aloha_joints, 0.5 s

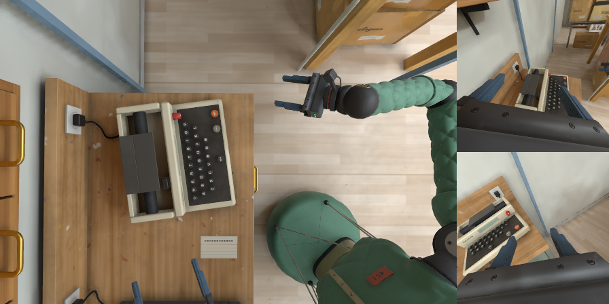R joints 39 52 -24 132 -128 66 36, 724 -223 175, 77 46 -44, 44 -88 -16, 69. L joints 70 59 -23 135 -111 87 21, 619 278 428, 86 -31 -41, -46 -83 -32, 110. Torso joints 550. Camera 707 24 1031, 0 -1 -100, -70 -71 1
[1.226, 1.032, -0.393, 2.358, -1.936, 1.519, 0.369, 1.00, 0.685, 0.910, -0.421, 2.304, -2.232, 1.149, 0.628, 0.63, 0.550]

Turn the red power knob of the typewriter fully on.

[1.225, 1.032, -0.392, 2.360, -1.935, 1.519, 0.369, 1.00, 0.864, 0.698, -0.646, 2.164, -2.334, 1.247, 0.471, 0.35, 0.550]
